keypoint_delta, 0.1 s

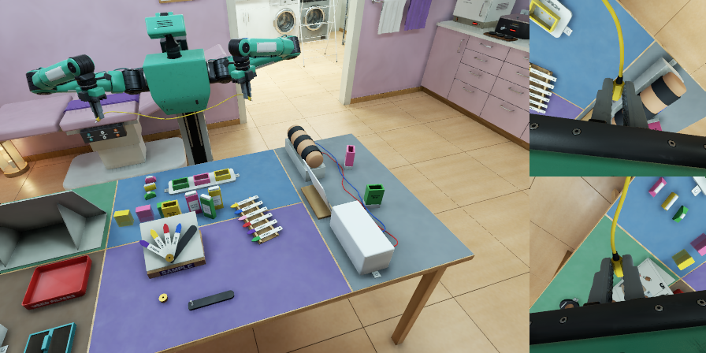R -742 560 1147, -2 100 -9, 92 -1 -39, 13. L -108 561 1284, 8 99 -7, 69 -1 72, 13. Base. Camera 1732, -3 63 78, 100 5 0

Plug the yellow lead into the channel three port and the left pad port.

R501500500511500495489500505 L500500499492500492509500510 B500500500
